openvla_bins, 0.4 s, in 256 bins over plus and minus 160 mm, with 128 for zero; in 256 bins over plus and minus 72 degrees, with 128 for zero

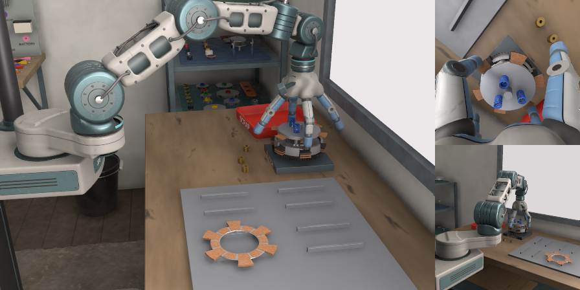R 214 -42 1289, 2 91 41, -12 -40 91, 139, tips 0 -78 158, 110 0 149, 0 80 158, -109 0 150. Base. Camera 582, -2 -91 -41

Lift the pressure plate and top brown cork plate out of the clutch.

127 105 118 128 128 128 197 128 128 128 122 128 131 128 128 128 134 128 131 128 128 128
